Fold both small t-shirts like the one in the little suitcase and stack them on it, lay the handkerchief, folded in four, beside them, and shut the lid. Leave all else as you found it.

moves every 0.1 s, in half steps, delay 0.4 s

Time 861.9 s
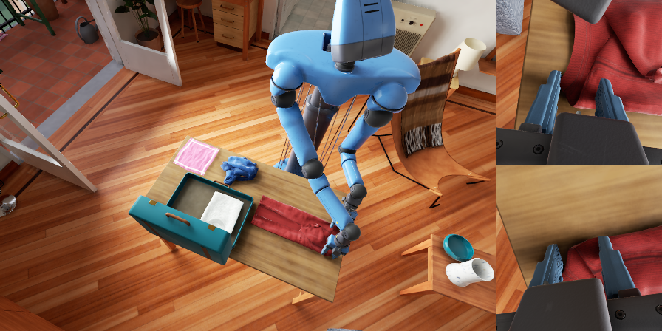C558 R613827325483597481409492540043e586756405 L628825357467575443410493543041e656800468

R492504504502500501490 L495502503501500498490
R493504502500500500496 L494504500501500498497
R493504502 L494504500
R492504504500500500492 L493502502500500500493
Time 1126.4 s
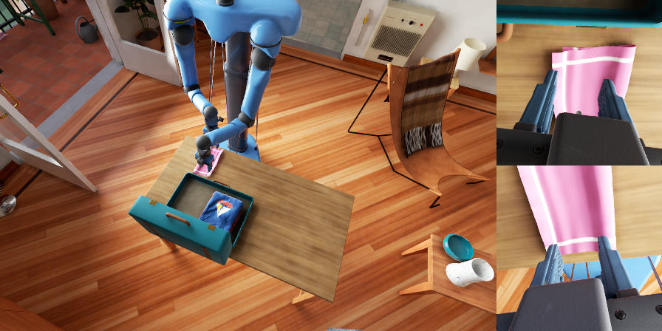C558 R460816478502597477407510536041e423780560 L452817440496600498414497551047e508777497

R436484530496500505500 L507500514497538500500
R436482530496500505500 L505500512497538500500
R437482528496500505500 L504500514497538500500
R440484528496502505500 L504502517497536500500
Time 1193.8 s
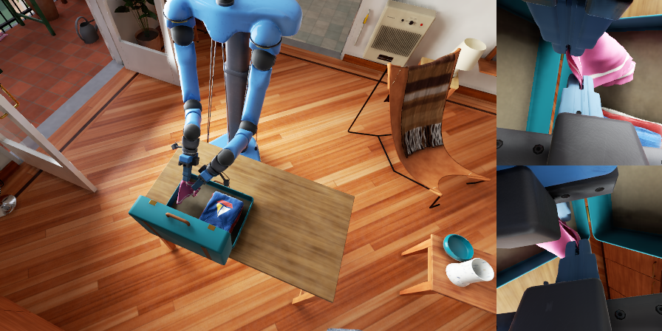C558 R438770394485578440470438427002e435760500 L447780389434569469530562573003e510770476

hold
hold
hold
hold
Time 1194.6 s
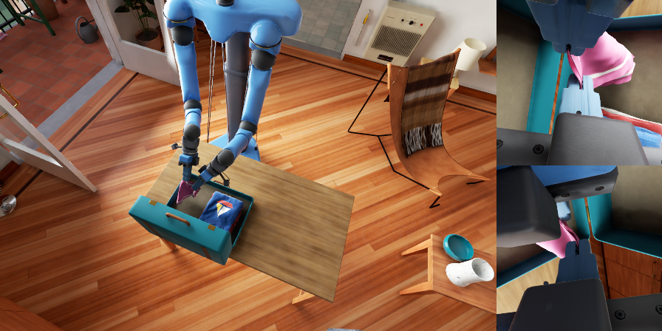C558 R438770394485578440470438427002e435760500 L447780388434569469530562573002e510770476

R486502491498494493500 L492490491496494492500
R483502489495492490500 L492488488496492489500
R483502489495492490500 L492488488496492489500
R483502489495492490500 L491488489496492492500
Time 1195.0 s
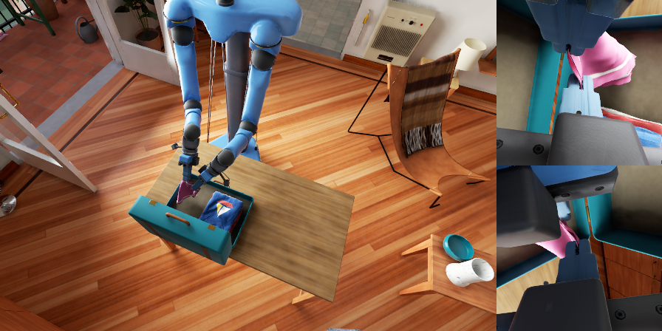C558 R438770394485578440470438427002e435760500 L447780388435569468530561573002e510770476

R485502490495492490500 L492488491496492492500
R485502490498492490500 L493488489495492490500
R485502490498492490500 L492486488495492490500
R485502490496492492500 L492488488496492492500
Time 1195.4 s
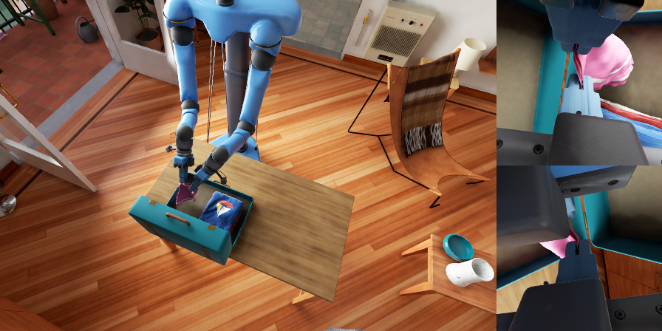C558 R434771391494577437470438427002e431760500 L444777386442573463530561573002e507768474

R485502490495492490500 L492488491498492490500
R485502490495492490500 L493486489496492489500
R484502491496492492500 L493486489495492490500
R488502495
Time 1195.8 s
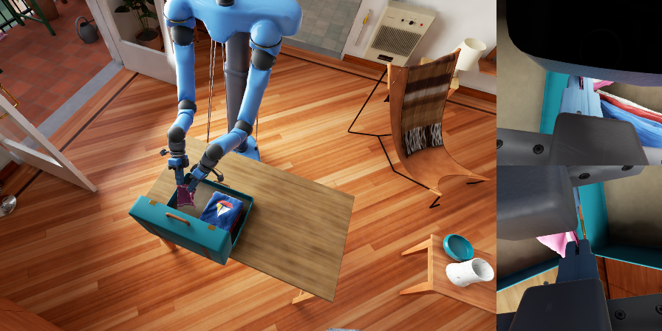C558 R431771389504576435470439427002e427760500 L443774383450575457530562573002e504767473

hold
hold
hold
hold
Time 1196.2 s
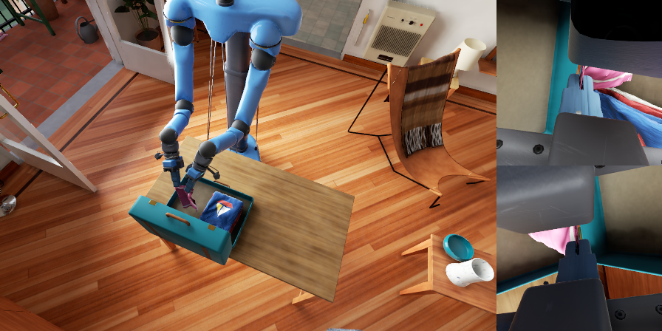C558 R428772387514573433471438427002e423760500 L440772381457577453530561573002e500764471

hold
hold
hold
hold
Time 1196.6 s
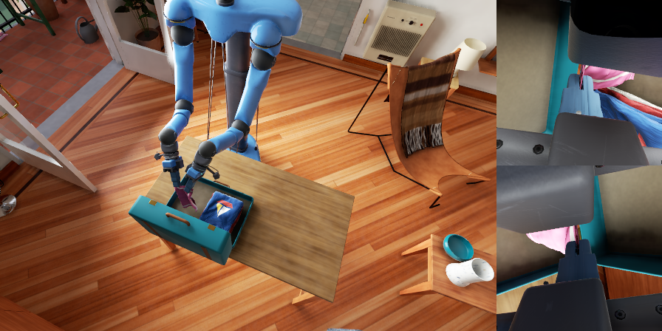C558 R428772387514573433471438427002e423760500 L441772381458577452530562573002e500764471

hold
hold
hold
hold
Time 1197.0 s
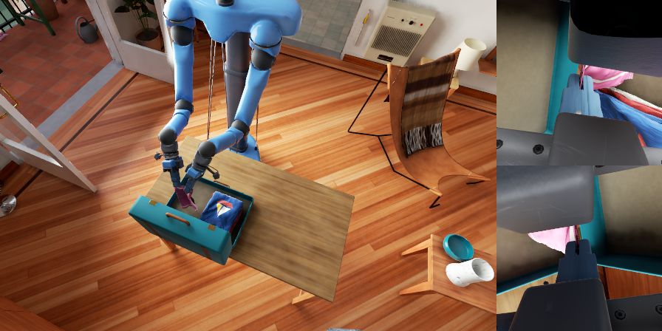C558 R428772387514573433471438427002e423760500 L440772381458577452530562573002e500764471

hold
hold
R491508489 L496504489
R487514478 L491510479
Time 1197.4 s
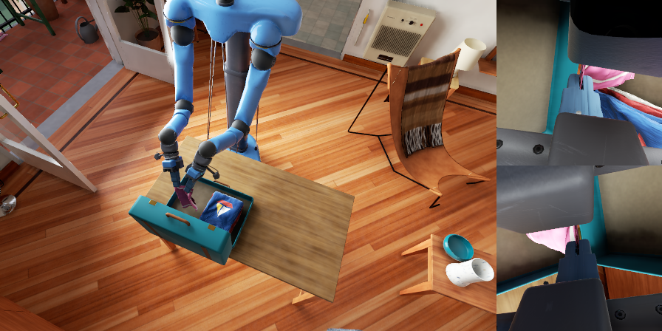C558 R428772387514573433471438427002e423760500 L440772381458577452530562573002e500764471

R487518478 L491516479
R490520484 L492518485
R494524495502502501500 L494520495501500498500
R499524504503502500500 L500522506504500498500
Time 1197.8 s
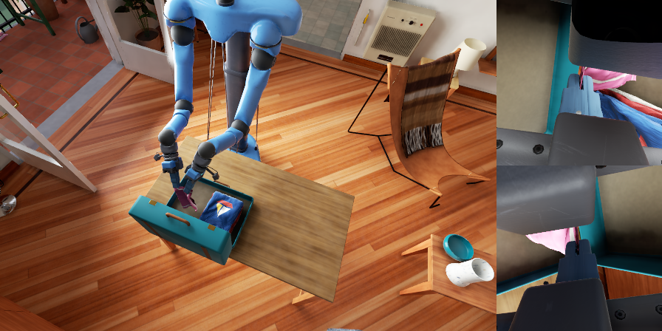C558 R427773385514573433470438427002e423760499 L440773379458577452530562573002e499764470

R503526515504500498500 L506524515
R506528524504500498500 L508526522503500500500
R510528529506500500500 L511526527507500498500
R513526534507500498500 L514524533508500496500
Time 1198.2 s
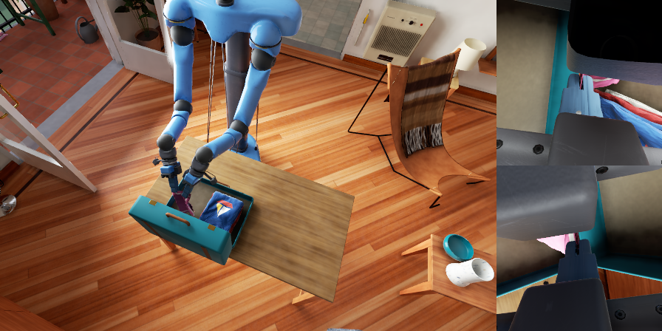C558 R426777382513574434470439427002e422758497 L438778377458578453531560574002e498763469

R515526539508500496500 L517524538507500498500
R516526540507500498500 L518524541507500498500
R515524541507500498500 L518522541507500498500
R515522541507500498500 L516522543507500495500
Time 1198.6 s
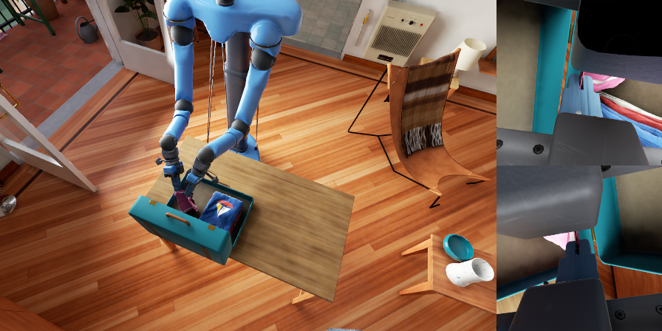C558 R428783388514576436469442424002e423761501 L440784382459580456531557576002e500765472

R515522541507500498500 L518520541505500497500
R515520541507500498500 L518518541507500498500
R516518540507500498500 L516516540507500498500
R515518539507500498500 L517514538505500497500
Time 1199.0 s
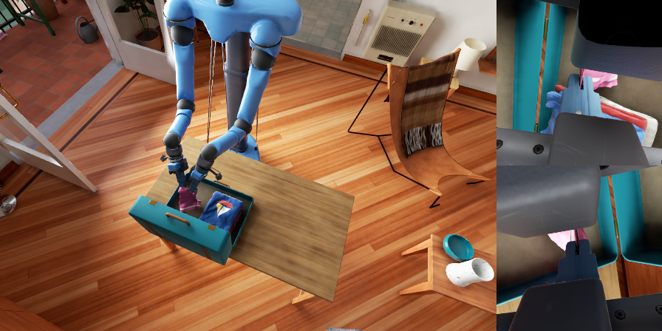C558 R431789396516578440468447422002e424766507 L443789391461583460532553579002e503769478

R515516539506502500500 L517516538505500497500
R513518540506502500500 L516516540506500500500
R513518540507500498500 L516514540506500500500
R514516536507500498500 L516514537505500497500
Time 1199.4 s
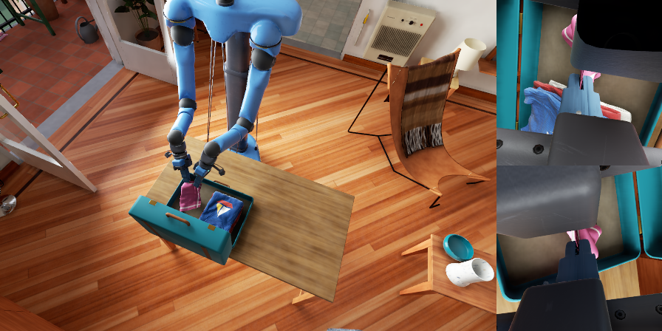C558 R435793405518581444467451419002e425769514 L447794400463586464533548581002e506772484

R509510523 L510508522
hold
hold
hold
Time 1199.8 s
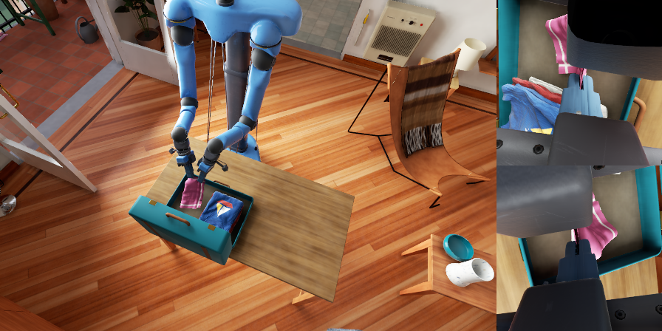C558 R438797414519583447466455417002e426772520 L450797409464587467534545583002e510775490

hold
R502504510 L500504503
R507506519503500500500 L500510506503500500500
R510508519 L502514507
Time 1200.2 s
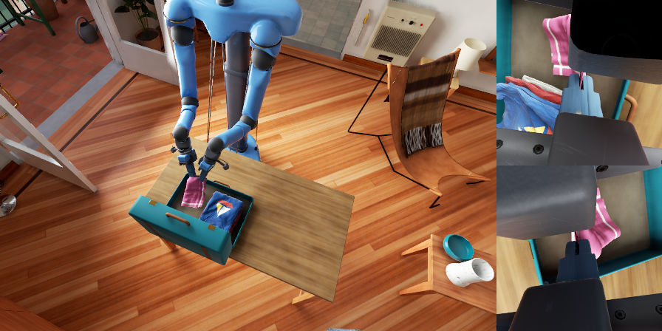C558 R439797416519583448466456417002e426773522 L451798410465588468534544583002e511776492

R508510512 L500516506503500500500
R505514507504500498500 L499518502504500498500
R503518503507500498500 L498520499505500497500
R500520497507500498500 L498520499505500497500
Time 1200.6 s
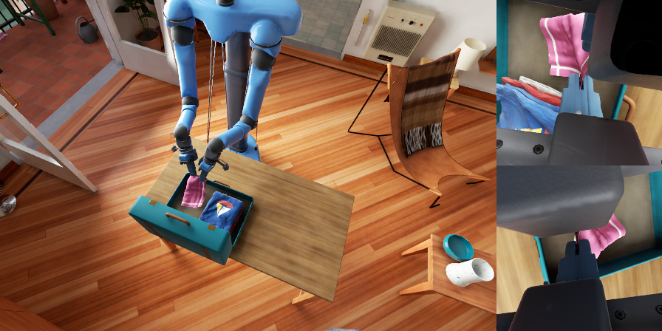C558 R440799418519584449466457416002e426774524 L451800411465588469534543584002e511776493

R498520496505500497500 L500520500507500498500
L500512500
R500502500
hold
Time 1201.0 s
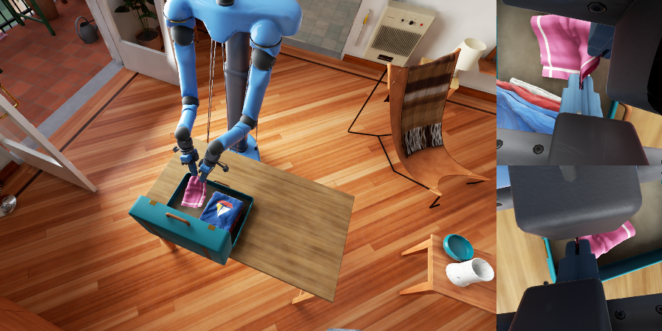C558 R441802419520585452465460415002e426774525 L451804411466590472535540585002e511776493

hold
hold
R490504487503496500500 L495504493503498500500
R484510473504494501500 L489510485506494500500
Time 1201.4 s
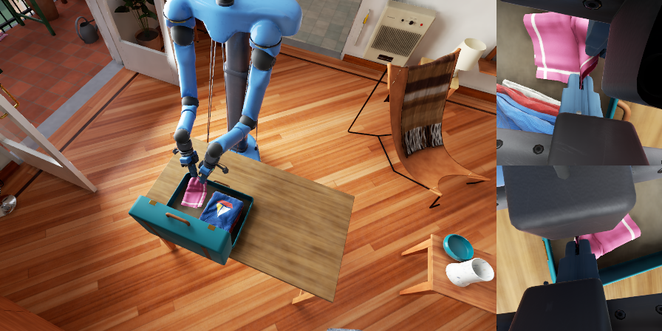C558 R441804419521586453465462414002e426774524 L451806411467591474535537586002e510776492

R482512469504494501500 L486512483508492499500
R482512469504494501500 L487514484508494499500
R482510472504494501500 L489512485508494499500
R484512473504494501500 L492512485508492499500
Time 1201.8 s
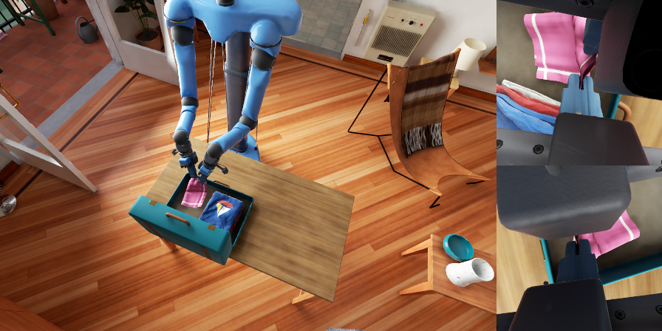C558 R439805417522586455467463413002e426773522 L450807410467591475534536587002e510775491

R487514476504494501500 L492512485508494499500
R489514475504494501500 L492512485508494499500
R491518477506494500500 L493514484508494499500
R491520479506494500500 L493516484507494498500
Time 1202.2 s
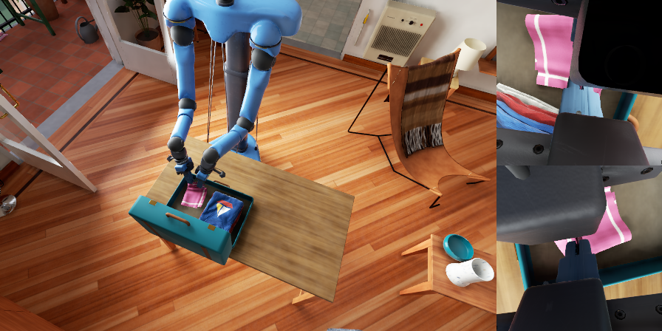C558 R435808410523588459471466411002e424770514 L447810406469593479529530591002e507773486

R493518481506496500500 L493516484508494496500
R496518481506496500500 L494514485510496498500
R494518482 L496514486507496498500
R494518485504498498500 L498514487504498498500
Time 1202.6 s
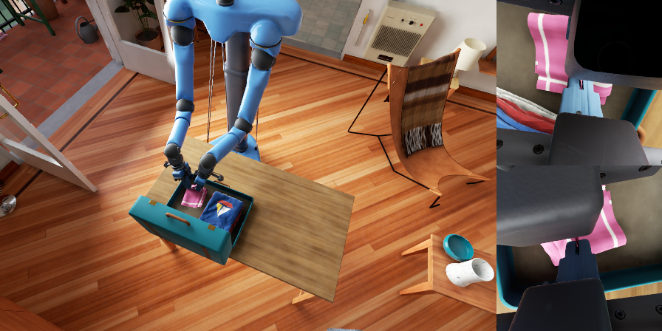C558 R433812405525590464475470408002e423765507 L446813403471594484525524594002e504770481

R496520486506498500500 L499514489506498500500
R497520485506498500500 L499516489507498498500
R497520485504500498500 L498514487505498497500
R496518489504500498500 L499512489505500497500
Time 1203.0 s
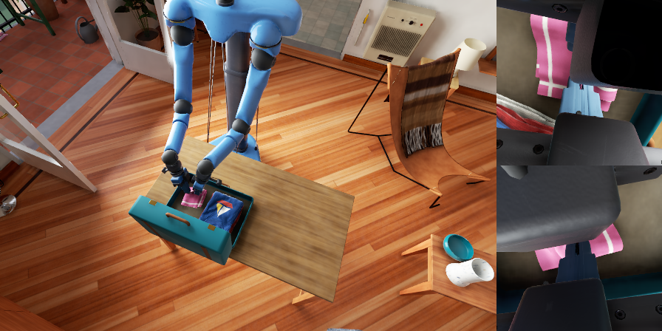C558 R432816400527591468478473406002e421760500 L444817399473596489522518596002e501767475

R497510495 L500506494503500500500
hold
L502498501
hold
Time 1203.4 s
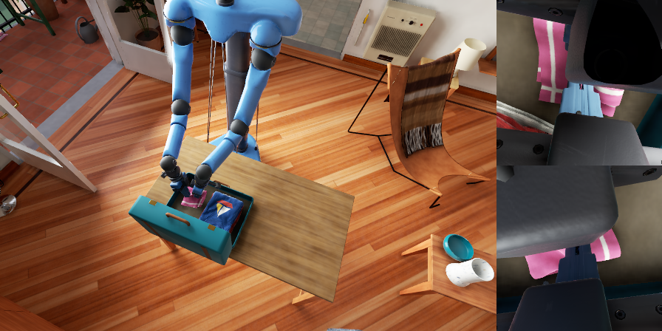C558 R431821397529591472478477405002e420754493 L444821397475597493522513597002e499764471

R500502500
R500502494499500502500 L500500494
R498502487496500505500 L499502489499500502500
R497500485495500506500 L499500489497500503500
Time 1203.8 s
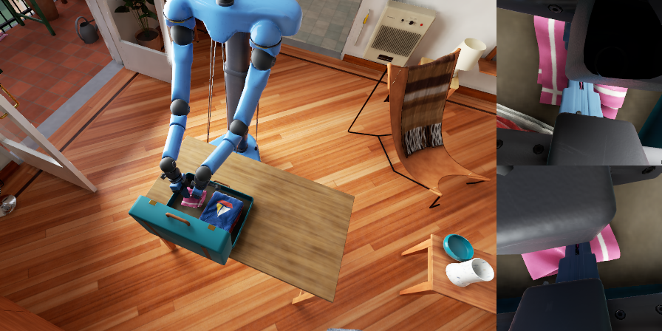C558 R431821397529591472478478405002e420752491 L444822396475597494522512597002e498763469

R499500486496500505500 L501502490497500503500
R499500486495500503500 L499502489
R498500487495500503500 L498502490499500502500
L500502494499500502500
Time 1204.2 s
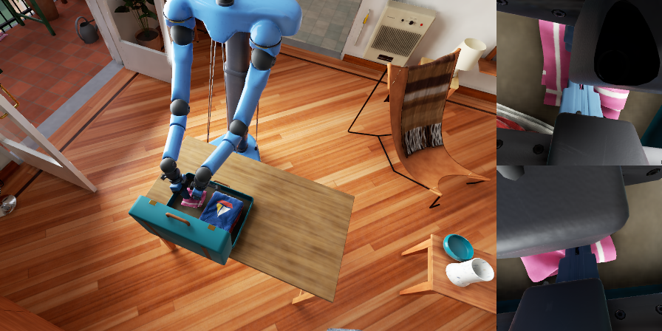C558 R431822395528591471479476405002e420752490 L443822395474596493522513597002e498762468

hold
hold
R500500500
hold
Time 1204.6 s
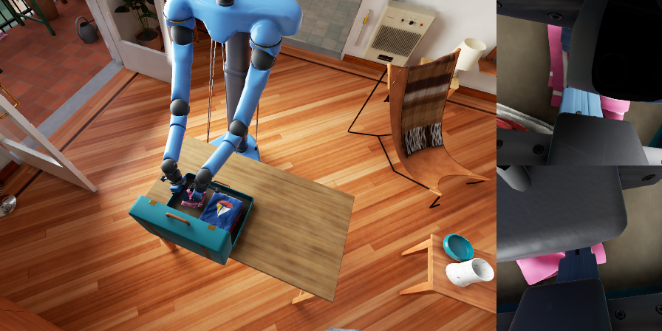C558 R431822392526591467480472406002e421750489 L443823392473596492521514597002e498761467

hold
R498500499499502502510 L498500499502500501510
R498500496499502504512 L500502497500500503512
R498500496499500504500 L500502497
R498500496497500503515 L500502497502502501509
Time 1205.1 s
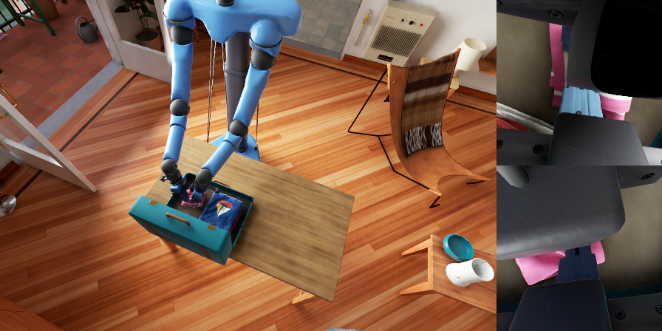C558 R431822392526591467480472406002e421750489 L443823392472596491521515597002e498761467

R498502493497500503500 L498502493
R499502489496500502500 L498504487
R497500485493500502500 L497506485499500502500
R496500483493500505500 L497502479
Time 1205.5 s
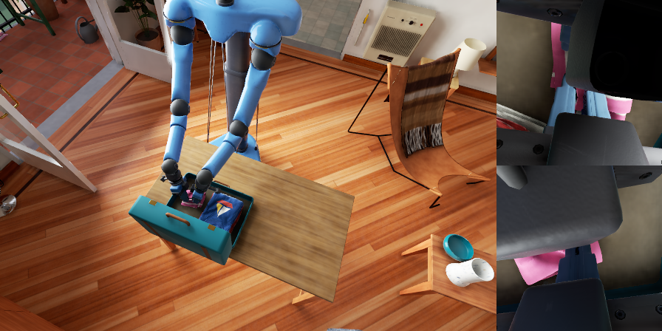C558 R430822391523591467479471407005e421749488 L443823392471595491521515597014e498761467

R496498481490500505500 L495500478497500500500
R496498481490500505500 L495500478496498502500
R496500481490500505500 L495500478496498502500
R496496481490502505500 L496496481496500502500
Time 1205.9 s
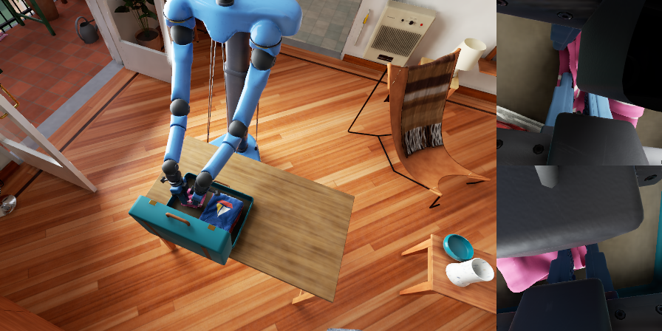C558 R430823389522590463480468408017e421748487 L442824389470595492522515596016e497759464

R494482495492504504500 L499482489495498503500
R495464509494504500503 L503466500493496505503
R493458518496504499500 L505458504492494504500
R493456518496506499500 L505456504492494504500
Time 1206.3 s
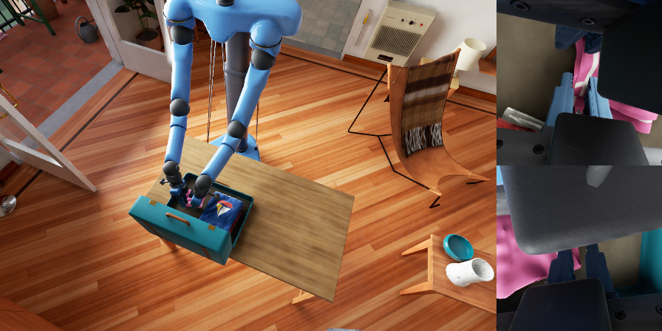C558 R428822384518589457481460410017e422746486 L441825384470595490521517596017e496755460

R493458518496506499500 L503456503493494505500
R496462515494504500500 L503460503493496505500
R498478509497502500500 L502478501
L500494500499498502500
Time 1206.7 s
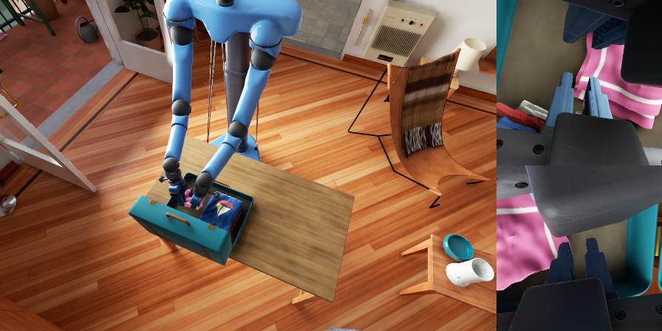C558 R427816385516587453479456413017e422753492 L442818383467593484518522596017e497758463

R500500500
hold
R497496503500500500507 L501494498498502499503
R489474522499502502500 L507468495494502498500
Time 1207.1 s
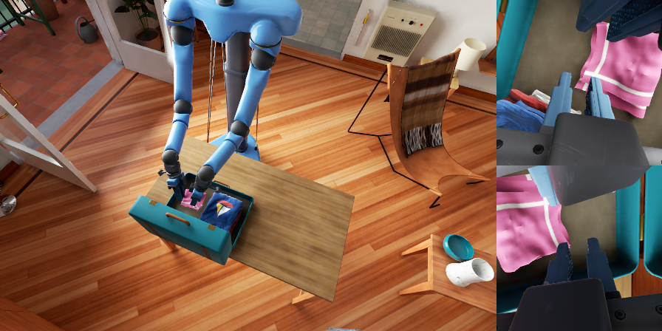C558 R426808388514585449476453415020e422759498 L442811383465591479514527595019e499762467

R481452544499506504513 L512440492488502498500
R478444554498506506500 L516426493484504497500
R478444554498506506507 L516426493485504496500
R476450556499506504500 L516428490485502496500
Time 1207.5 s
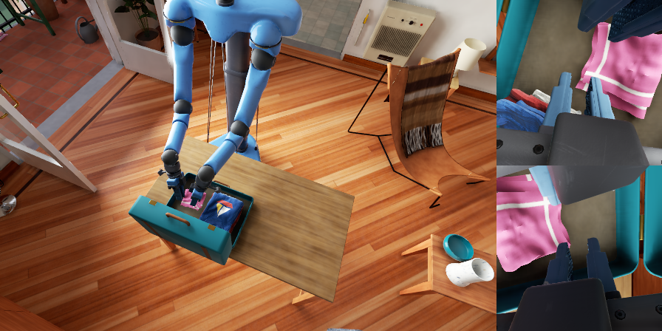C558 R426808388514585449476453415020e422759498 L442810383465591478514528595019e499762467

R475458557499504504503 L516428487485502496503
R475472560500504506500 L514428486485504496500
R474484565502506504504 L511426483484504497500
R473492569503506503500 L511428481487502497500
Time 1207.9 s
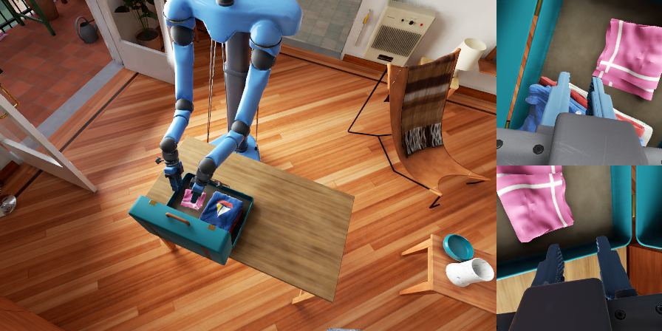C558 R421797399509585447474451417040e422766507 L445795381467589470517537591022e500763468

R471498572503504503503 L509428476490500497500
R472502571503504503500 L506428471488502495500
R472504571503506503503 L505430470488502495500
R472502571503506503500 L505430470488500498500
